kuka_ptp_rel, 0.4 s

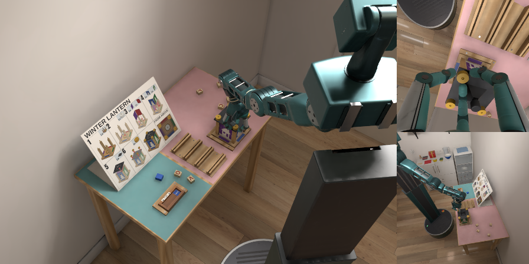R joints -21 44 31 -11 -112 -17, 500 140 138, 1 1 -100, 79 61 2, 32, tips 0 -24 152, 21 12 153, -21 12 152. Torso joints 840. Base. Camera -589 433 1469, 62 -7 -78, -10 -99 1

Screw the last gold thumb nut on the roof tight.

PTP_REL {A1 0.05, A2 1.40, A3 -3.15, A4 1.09, A5 1.01, A6 2.54}
GRIP(21.9)
SET_thumb({thumb_x 0.0, thumb_y 4.6, thumb_z -0.1})
SET_index({index_x -4.2, index_y -2.8, index_z 0.8})
SET_middle({middle_x 4.2, middle_y -2.4, middle_z -0.1})
